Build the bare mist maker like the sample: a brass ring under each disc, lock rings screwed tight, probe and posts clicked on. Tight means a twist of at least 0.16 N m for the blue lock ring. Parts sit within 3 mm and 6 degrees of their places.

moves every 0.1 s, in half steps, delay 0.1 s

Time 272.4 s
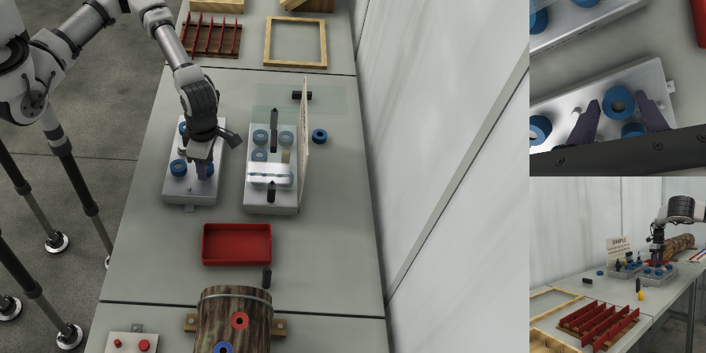C552 R474725435501600500491500400051e425647508

R500500500500402500500
R500500500500428500500
R500498500500456500484
hold
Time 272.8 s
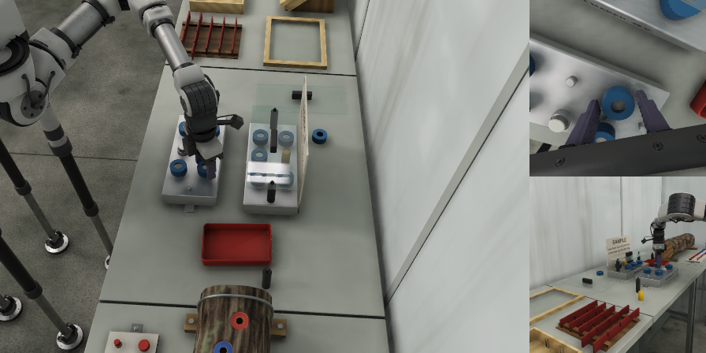C552 R474725435501600500558499418051e425645508

R500500500
R500502500500500500500
hold
hold
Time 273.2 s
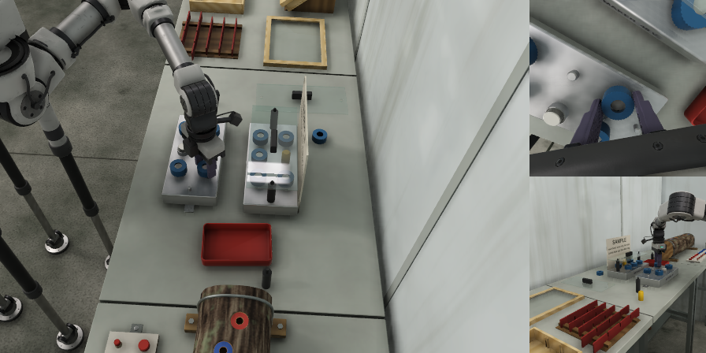C552 R474725435501600500564499423042e425645508

R500500500500518500500
R500500500500546500492
R500500500500574500500
R500500500500594500500
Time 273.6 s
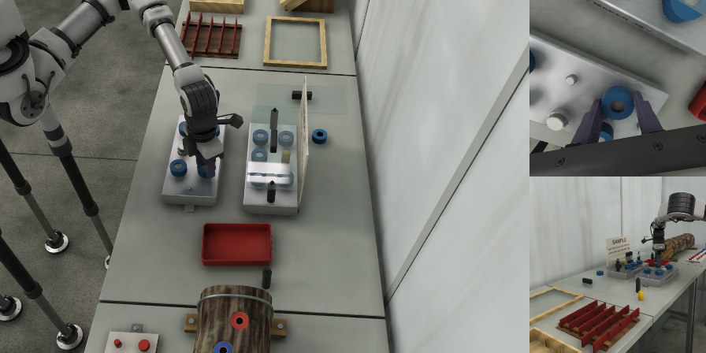C552 R474725435501600500551499414041e425646508

R500500500500602500500
R500500500500606500500
R500502500500606500500
R500502500500606500500
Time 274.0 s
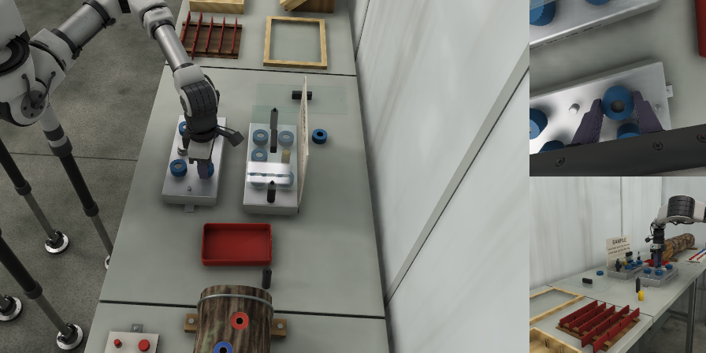C552 R474725435501600500480500402041e425648509

R500502500500606500500
R500502500500606500500
R500502500500606500500
R500502500500606500500e502518501
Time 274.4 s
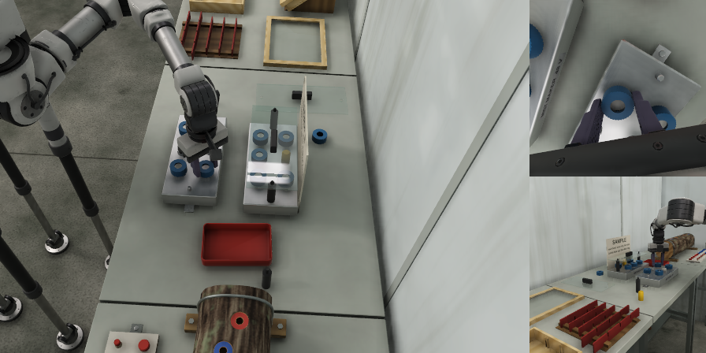C552 R474725435501600499416500445041e425651509

R500502500500608500500
R500502500500608500500
R500502500500606500500
R500502500500606500500
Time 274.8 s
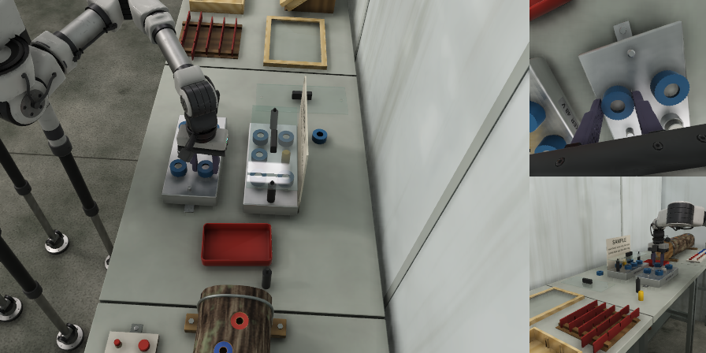C552 R474725435501600499402501522041e425653510

R500502500500606500500
R500502500500606500500
R500502500500606500500
R500502500500606500500
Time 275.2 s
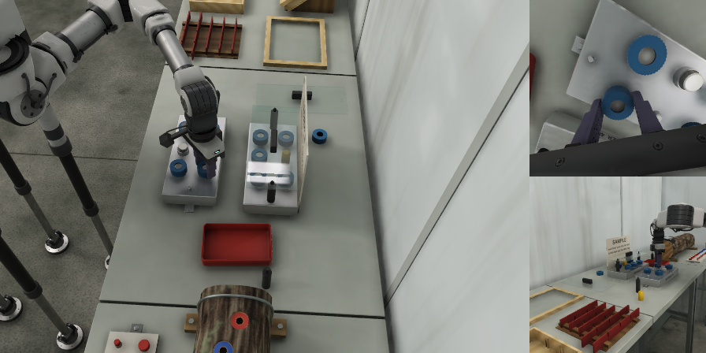C552 R474725435501600499447501585041e425655510

R500502500500606500500
R500502500500606500500e500516502
R500502500500606500500
R500502500500606500500
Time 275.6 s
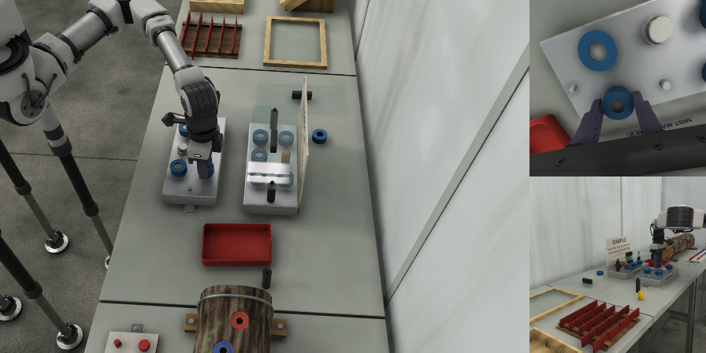C552 R474725435501600500523500597041e425657510

R500502500500584500500
R500502500500542500500
hold
hold
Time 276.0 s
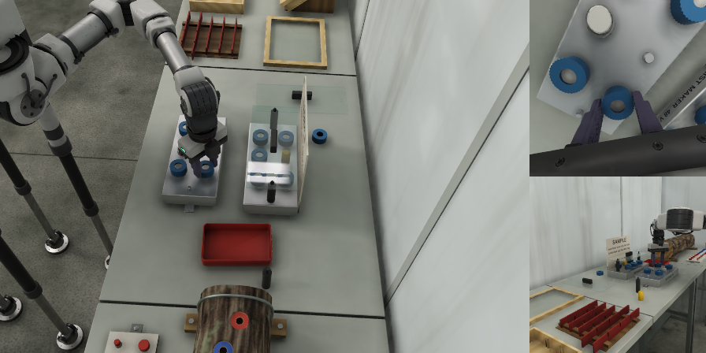C552 R474725435501600500572500569041e425658510

R500502500500498500510
R500502500500498500509
hold
R500500500500500500500
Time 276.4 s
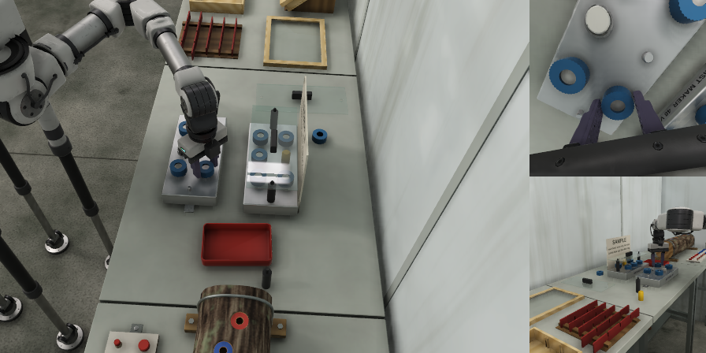C552 R474725435501600500572500569050e425658510

R500500500500494500500
R500500500500468500500
R500500500500438500500
R500500500500412500500
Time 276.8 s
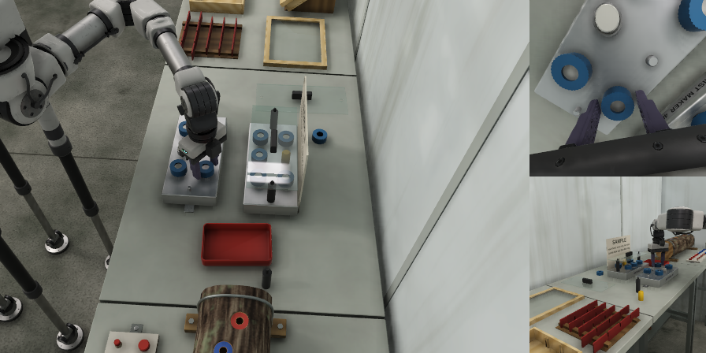C552 R474725435501600500560500580050e425658510

R500500500500396500500
R500500500500390500500
R500500500500388500500
R500500500500388500500e497498503
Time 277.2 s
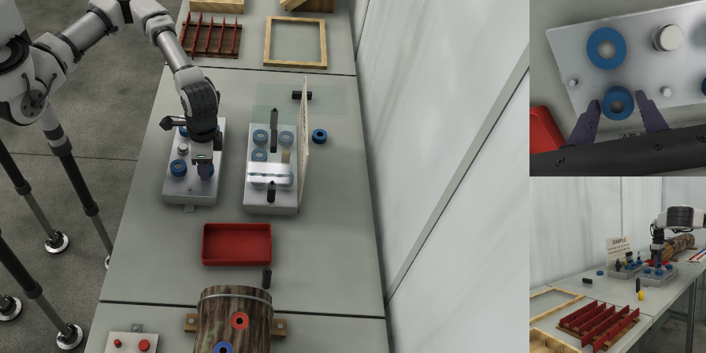C552 R474725435501600500488501599050e425656510

R500500500500388500500
R500500500500388500500
R500500500500388500500
R500500500500388500500
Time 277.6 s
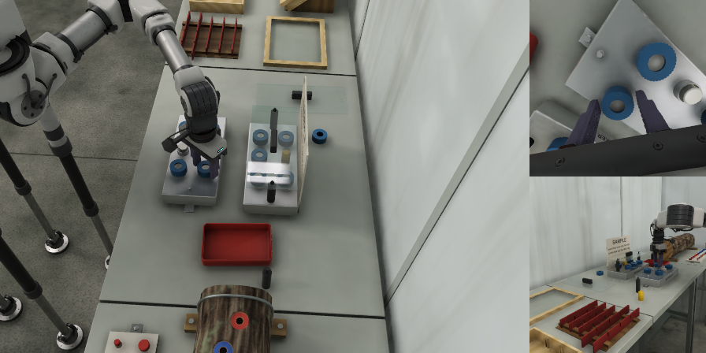C552 R474725435501600500418501557050e425655510

R500500500500388500500
R500500500500388500500e500496500
R500500500500388500500
R500500500500388500500
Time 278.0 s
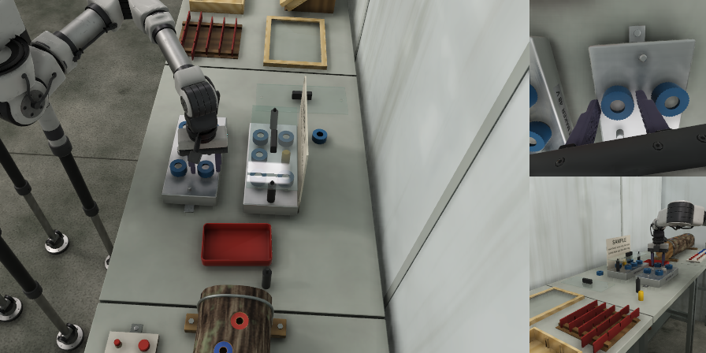C552 R474725435501600500403500477050e425653509

R500500500500388500500
R500498500500388500500
R500500500500388500500
R500500500500388500500
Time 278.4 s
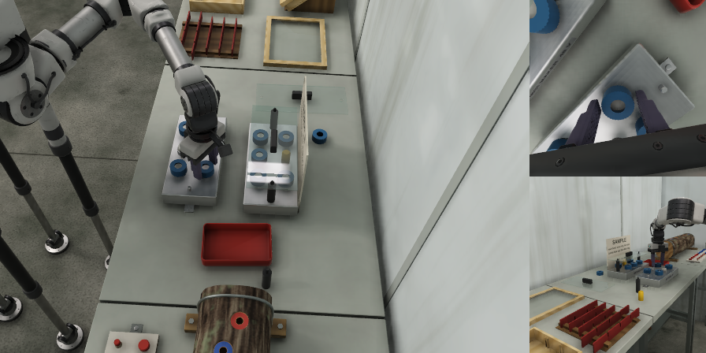C552 R474725435500600499452500412050e425650509

R500500500500388500500e500492498
R500500500500388500500
R500500500500392500500
R500500500500416500500
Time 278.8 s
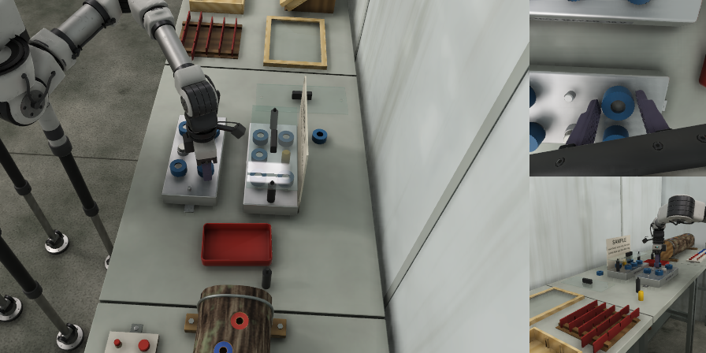C552 R474725435501600499533499405050e425648508

R500500500500442500485
R500500500500470500500
hold
hold
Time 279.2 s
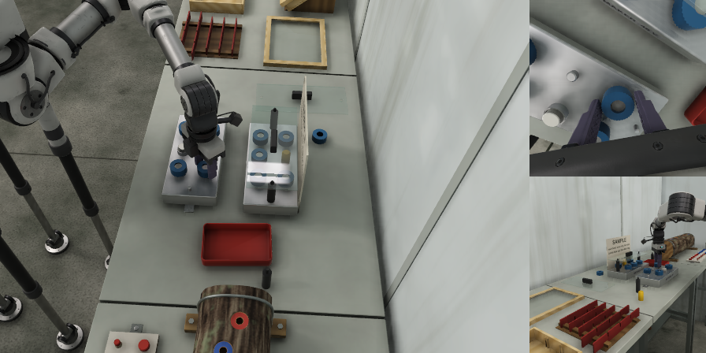C552 R474725435501600499564499423042e425645508

hold
hold
R500500500500506500492
R500500500500530500500
R500500500500560500500
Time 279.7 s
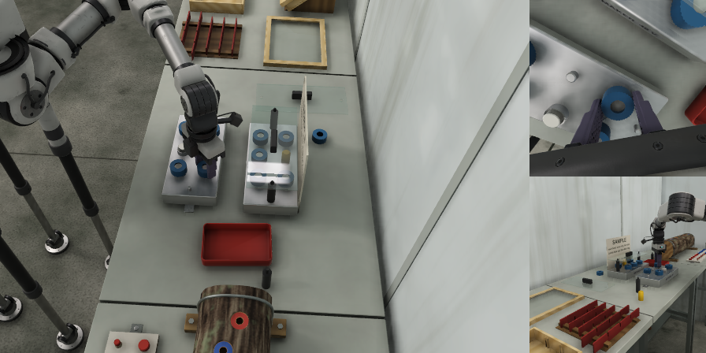C552 R474725435501600499561499421041e425646508

R498500500500586500500
R498500500500600500500
R498500500500604500500
R498500500500606500500
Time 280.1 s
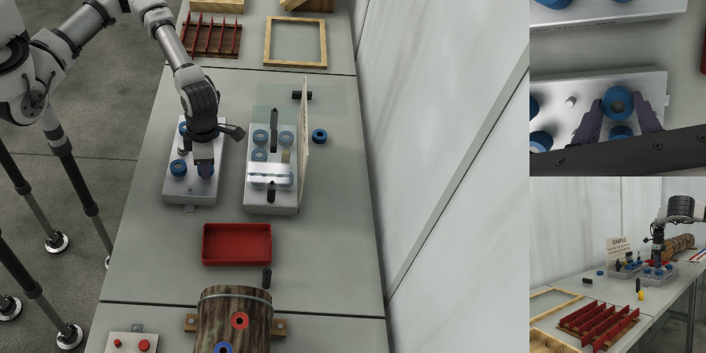C552 R474725435501600499500499400041e425647508

R498500500500606500500e498520507
R498500500500606500500
R498500500500606500500
R498500500500608500500
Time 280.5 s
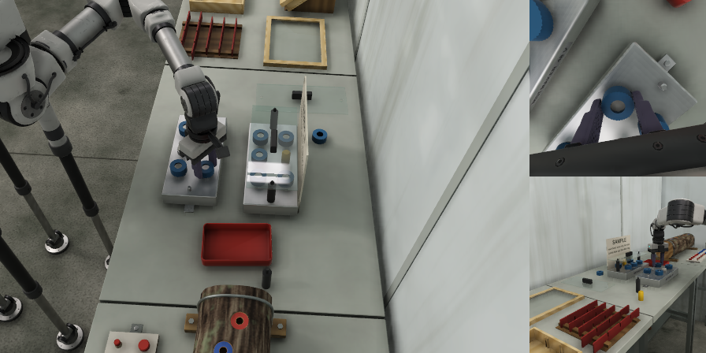C552 R474725435501600499429500430041e425651509

R498500500500608500500
R498500500500606500500
R500500500500606500500
R500500500500606500500
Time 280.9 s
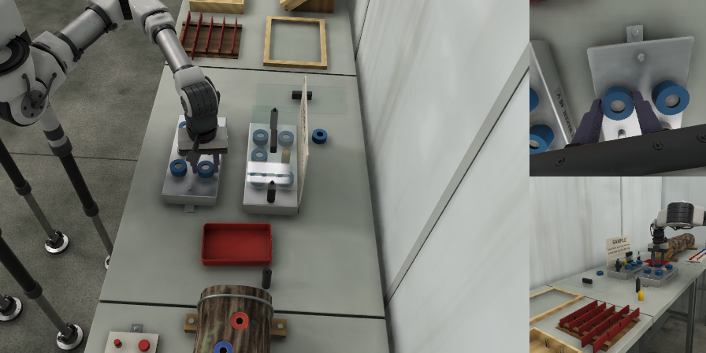C552 R474725435501600500400501502041e425653509

R500500500500606500500
R500500500500606500500
R500500500500606500500
R500500500500606500500
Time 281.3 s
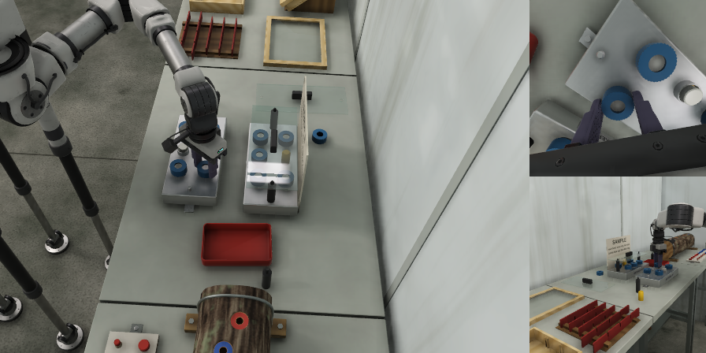C552 R474725435501600500431501572041e425655510

R500500500500606500500
R500500500500606500500
R500500500500606500500
R500500500500606500500
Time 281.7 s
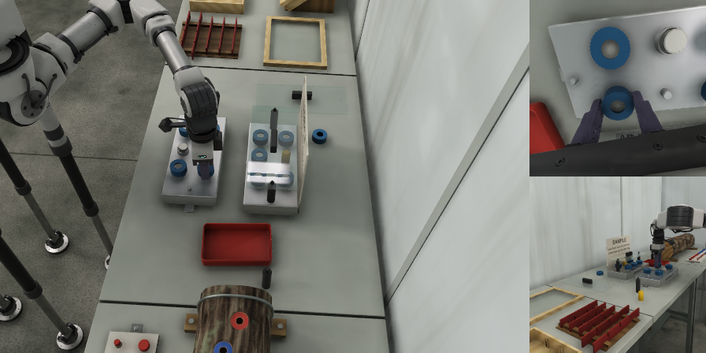C552 R474725435501600500503500600041e425656510

R500500500500608500500e497514505
R500500500500600500500
R500500500500562500500
R500500500500522500500
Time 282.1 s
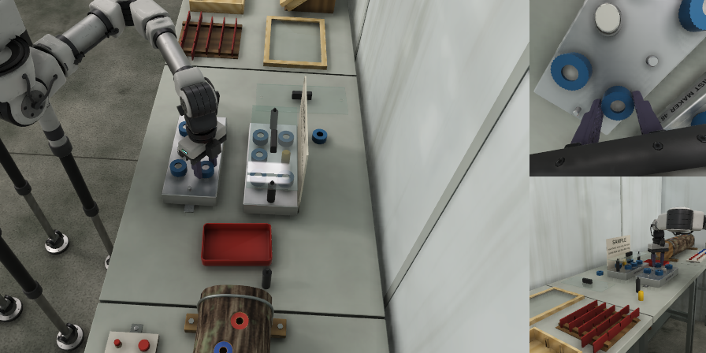C552 R474725435501600500569499572041e425658510

hold
hold
R500500500500500500510
R500500500500500500509
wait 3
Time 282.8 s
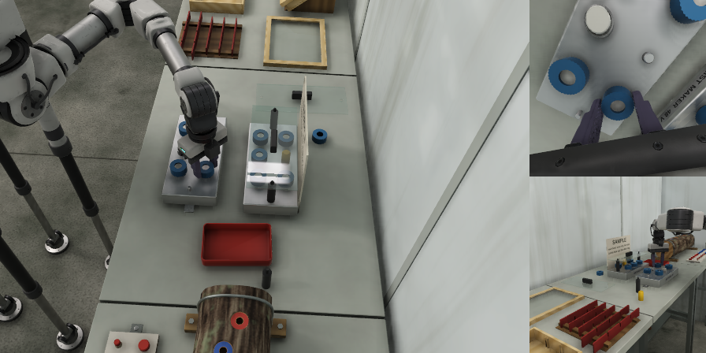C552 R474725435501600500572499569047e425658510

hold
R500500500500484500500
R500500500500454500500
R500500500500424500500
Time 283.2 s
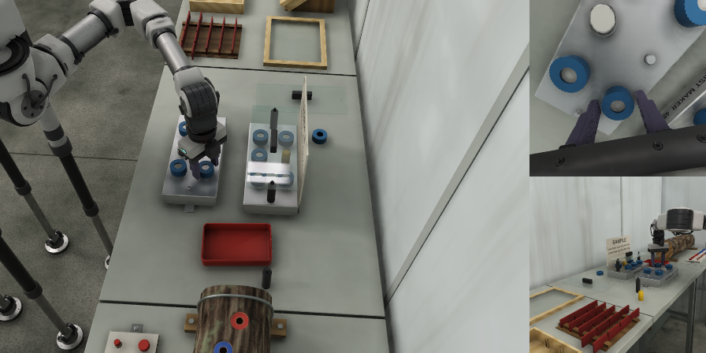C552 R474725435501600500565499576050e425658510

R500500500500402500500
R500500500500392500500
R500500500500390500500
R500500500500388500500e499500502
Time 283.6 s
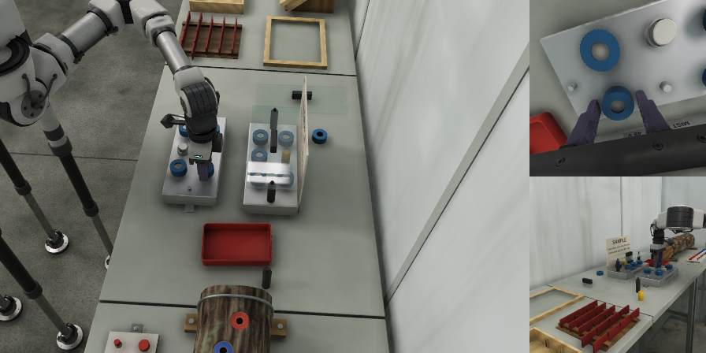C552 R474725435501600500498500600050e425656510

R500500500500388500500
R500500500500388500500
R500500500500388500500
R500500500500388500500
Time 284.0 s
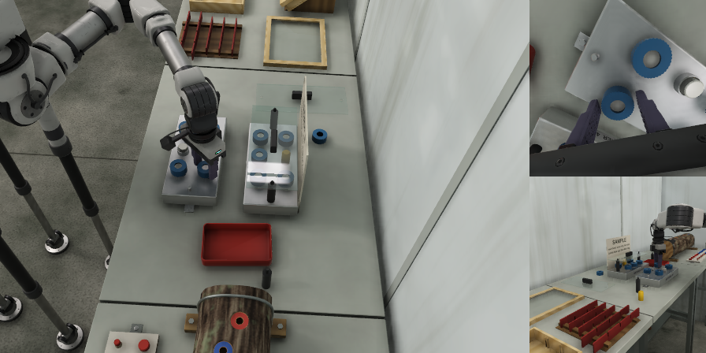C552 R474725435501600500425500566050e425655510

R500500500500388498500
R500500500500388498500
R500500500500388500500
R500500500498388500500
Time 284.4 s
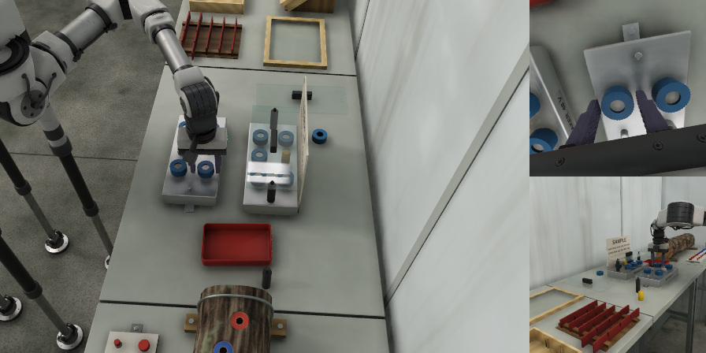C552 R474725435501600500401501488050e425653509

R500500500500388500500e500498500
R500500500500388500500
R500500500500388500500
R500500500500388500500
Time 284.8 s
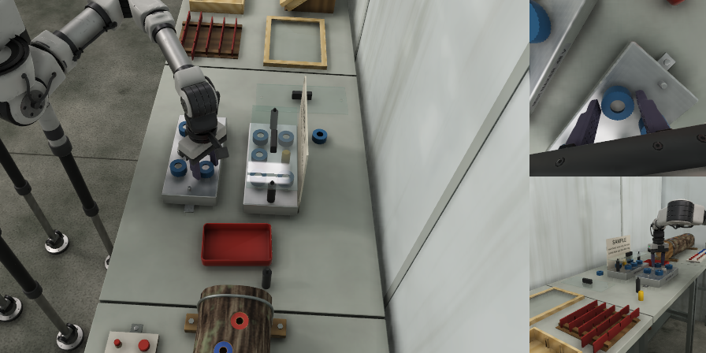C552 R474725435501600500443500418050e425652509

R500500500500388500500
R500500500500388500500
R500500500500388500500
R500500500500402500500
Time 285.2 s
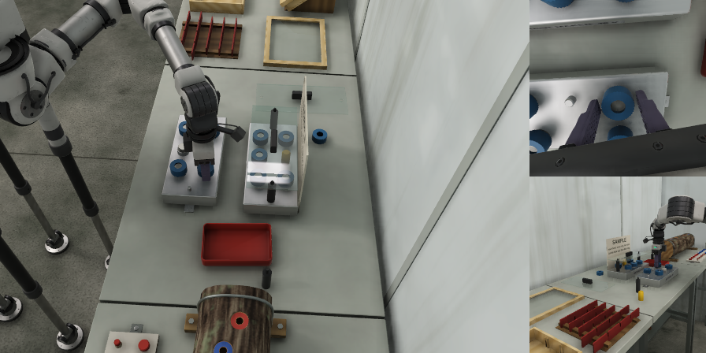C552 R474725435501600499523499403050e425648509

R500500500500428500500
R500500500500456500485
Re499504502
hold
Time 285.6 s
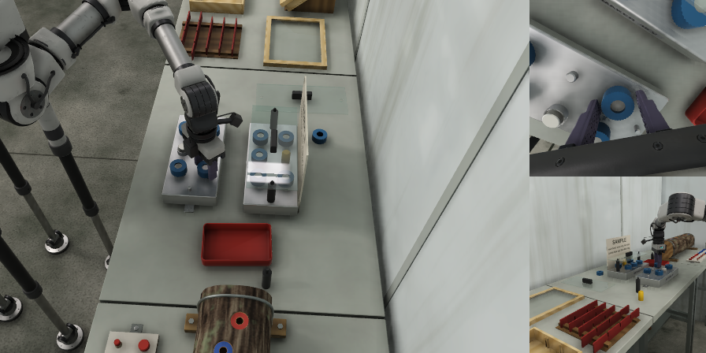C552 R474725435501600499564499423050e425646508

hold
hold
hold
R500500502500516500493
R500500502500546500500
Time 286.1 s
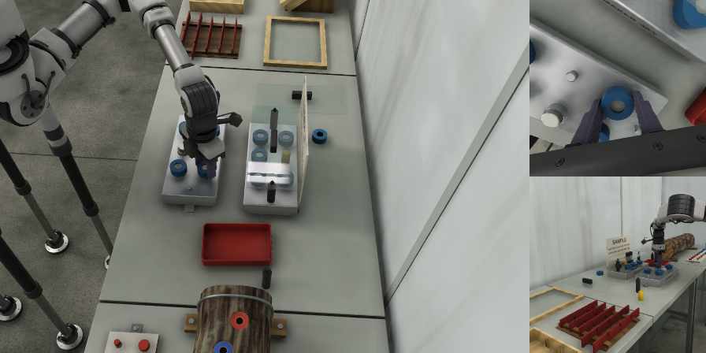C552 R474725435500600499563499422041e425647508

R500500500500576500504
R500500500500596500500
R500500500500606500500
R500500500500608498500
